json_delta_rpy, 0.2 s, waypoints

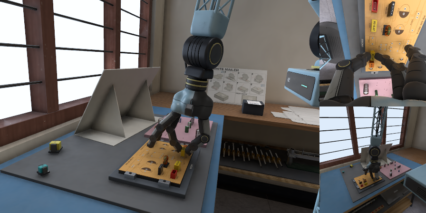R 470 240 70, 10 1 -100, 99 5 10, 7, tips 0 -16 176, 30 95 176, 0 14 178, -30 95 176. Base. Camera 346 827 330, 33 -92 -23, -94 -35 6

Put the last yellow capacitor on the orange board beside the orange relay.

{"arm": {"position": {"x": 0.1, "y": -1.2, "z": -3.2}, "rotation": {"roll": 0.1, "pitch": -0.3, "yaw": 0.0}, "grip": 0.00, "thumb": {"thumb_x": 0.0, "thumb_y": 5.8, "thumb_z": -1.9}, "index": {"index_x": 0.0, "index_y": -0.1, "index_z": 0.0}, "middle": {"middle_x": 0.0, "middle_y": -9.1, "middle_z": -3.0}, "ring": {"ring_x": 0.0, "ring_y": -0.1, "ring_z": 0.1}}, "base": {"forward": 0.1, "left": 0.0, "turn_left": 0.0}}
